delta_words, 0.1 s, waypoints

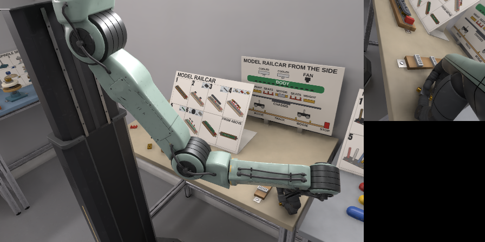R 263 726 624, 0 100 3, -11 -3 99, 6, tips 22 37 128, 24 71 130, 8 53 88, -13 49 78. Base. Camera 723, -6 51 86, 99 12 0

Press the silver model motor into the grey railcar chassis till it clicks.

R up 4 close 6t500507498i501494498m500500494r500500496 B500500500
